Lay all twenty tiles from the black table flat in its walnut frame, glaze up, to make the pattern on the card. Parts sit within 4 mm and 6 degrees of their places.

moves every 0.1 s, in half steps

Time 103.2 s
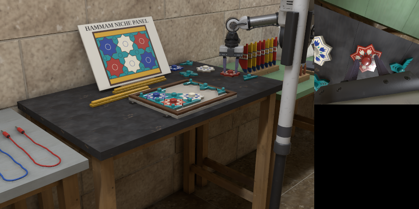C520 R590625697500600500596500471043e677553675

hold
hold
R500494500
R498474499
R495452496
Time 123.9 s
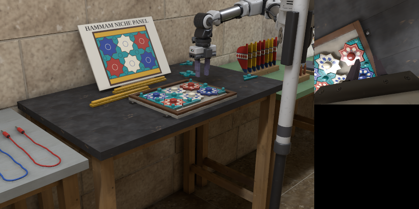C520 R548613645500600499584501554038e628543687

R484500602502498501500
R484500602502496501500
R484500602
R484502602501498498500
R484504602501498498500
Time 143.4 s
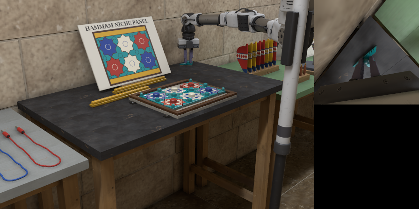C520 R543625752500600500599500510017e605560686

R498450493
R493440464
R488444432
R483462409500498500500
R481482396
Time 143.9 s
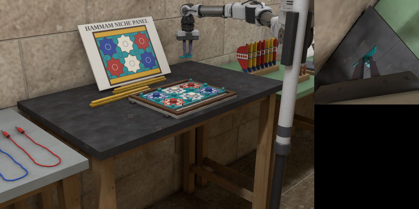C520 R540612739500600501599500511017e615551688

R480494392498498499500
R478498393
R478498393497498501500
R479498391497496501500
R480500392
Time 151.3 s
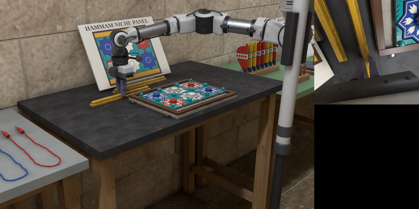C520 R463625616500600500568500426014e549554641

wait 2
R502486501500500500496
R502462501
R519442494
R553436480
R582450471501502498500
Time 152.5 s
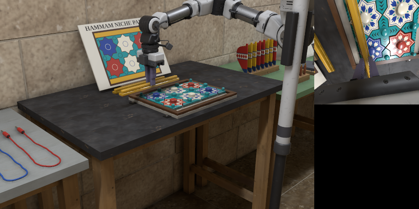C520 R496610606500600501567501426014e567536660

R608498463499502497500e542498538
R605498465e538506537
R605500465
R607500465
R603500466e526516524
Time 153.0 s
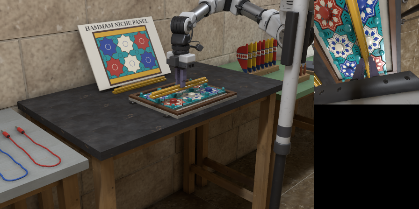C520 R525610597500600500566500425014e578533668

R593502469e517526523
R575502473498502499500
R558502480
R537508485
R515518494
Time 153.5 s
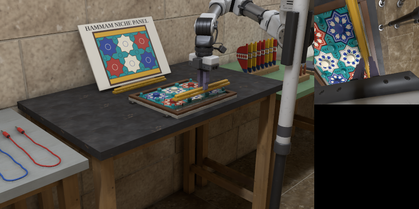C520 R543611591500600500565500424014e581536671

R503520499
hold
hold
hold
hold
hold
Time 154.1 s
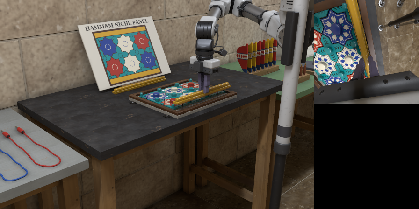C520 R544614591500600500566500424014e581537671

R501510498
R501520498
R500526500
R500524500
R501520498
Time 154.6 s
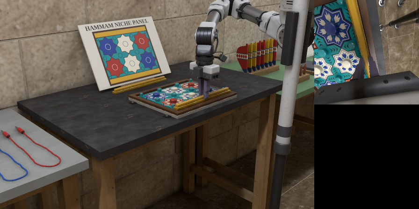C520 R544620591500600500565500424014e579539671

R500516500500498500510
hold
hold
hold
hold
hold
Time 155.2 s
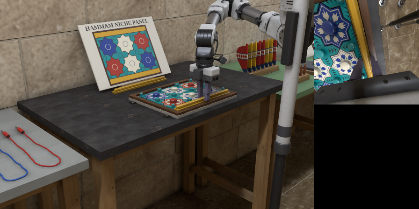C520 R544621591500600500566500425024e579540671

R500496500
R497478501
R492460510
R469460534
R444472557500500500506
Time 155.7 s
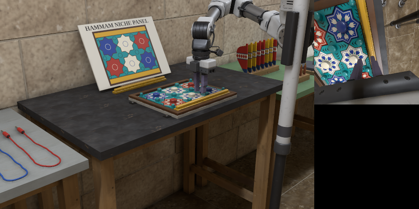C520 R539614596500600500566500425024e582537672

R433486570
R430494573
R430498573
R432500574
R430500573
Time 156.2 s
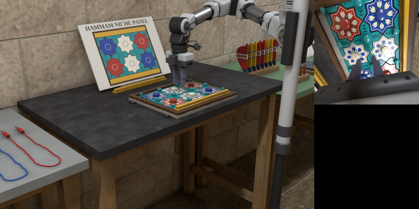C520 R520613615501600499566499425030e586540676

R430500573
R431500571
R431502571
R430502573
R430502573
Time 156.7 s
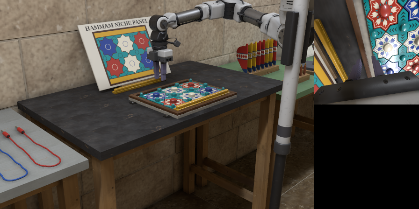C520 R501613635501600499566499425030e582544675

R430504573502498501500
R431506571
R435512564
R444516557
R457516544
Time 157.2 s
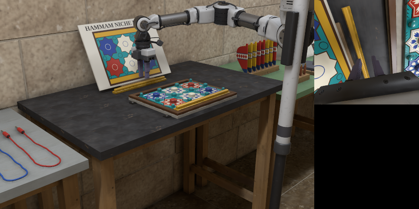C520 R484616653501600500567499426030e573550669

R471514530
R483508513
hold
hold
hold
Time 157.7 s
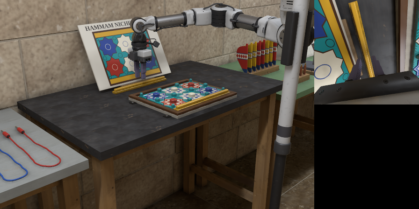C520 R481618655501600500567499426030e570552667

hold
R500516500
R500532500
R500536500
R500528500
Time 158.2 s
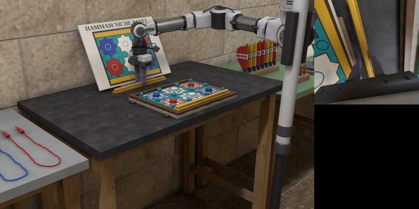C520 R481624655501600500567499426030e570554667

R500514500
R500504500499500502500
hold
R500500500500500500480
hold
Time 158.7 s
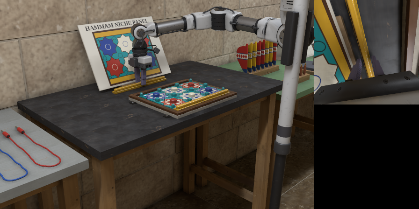C520 R481625655500600500567500426030e570555668

hold
hold
hold
hold
R500486500
R500462500
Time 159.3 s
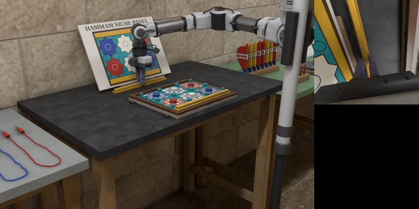C520 R481624655501600500567500426014e570555668

R515442488
R539434467
R560448449500502500500
R573470436
R576490433
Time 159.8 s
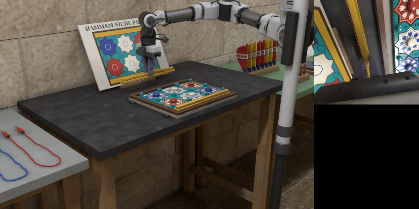C520 R493611645500600500566501425014e579545673

R570498438
R558502448499502497500
R545502461
R528508474
R512518489
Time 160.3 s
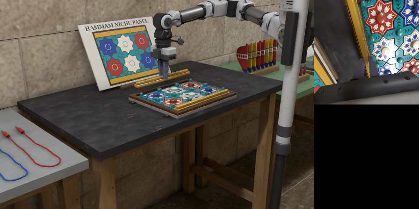C520 R507611633500600500565500424014e586542676

R503520497
R500512500
hold
hold
hold
hold
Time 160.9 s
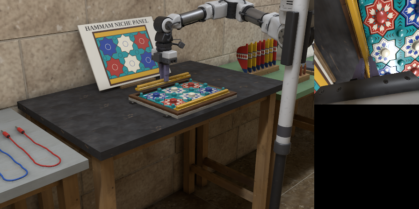C520 R507614633501600500566500424014e585544676

R498508499
R498520499
R498526499
R500524500
R500520500
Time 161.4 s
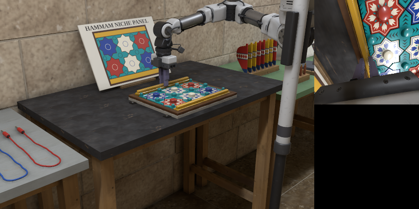C520 R507620633501600500566500424014e585546676

R500516500502500501510
hold
R501502498500500500500
hold
hold
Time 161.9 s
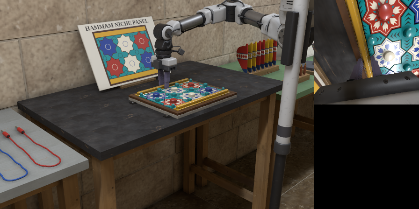C520 R507622633501600500566500424024e584547676

hold
R500496500
R500476500
R502452501
R509426499
R517408495500500500540
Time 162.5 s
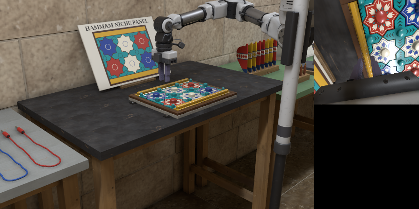C520 R508612633500600500566500424024e586542676

R529402491500500500540
R540406488500500500540
R546416489500500500540
R545430486499500497540e529486508
R536452487499500497540e517514512
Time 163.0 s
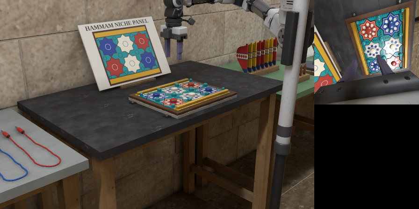C520 R518588630500600500565500424064e595531677

R526474492501500498540e510512508
R513488498500500500532
hold
hold
hold
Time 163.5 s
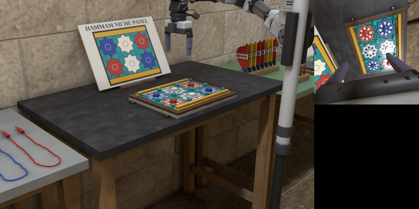C520 R522584629500600500566500424110e597533678

hold
hold
hold
hold
hold
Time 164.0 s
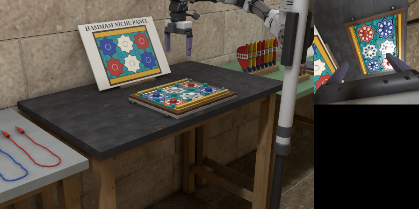C520 R522584629500600500566500425110e597533678

hold
hold
hold
hold
hold
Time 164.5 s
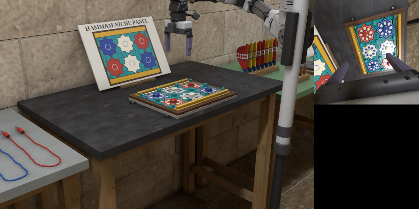C520 R522584629500600500566500425110e597533678

done
